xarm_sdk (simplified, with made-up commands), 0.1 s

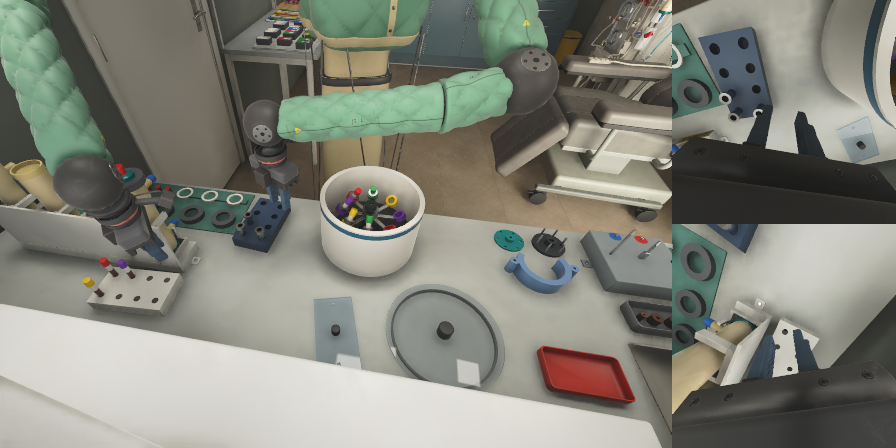R 687 -535 912, -14 8 -99, 89 45 -9, 26. L 556 -282 916, 0 1 -100, 69 72 1, 32. Base. Camera 1141 -199 1429, -69 7 -72, 9 100 1
right.set_servo_cartesian([687.0, -535.1, 911.7, -174.6, -7.7, 116.0])
right.set_gripper_position(201)
left.set_servo_cartesian([556.3, -281.5, 915.5, 179.6, -0.7, 136.1])
left.set_gripper_position(247)
base.move(0.0, 0.0, 0.0)

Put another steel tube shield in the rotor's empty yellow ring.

right.set_servo_cartesian([697.3, -593.0, 902.1, -177.1, -4.6, 114.8])
left.set_servo_cartesian([559.9, -317.7, 886.6, 179.6, -0.2, 133.9])
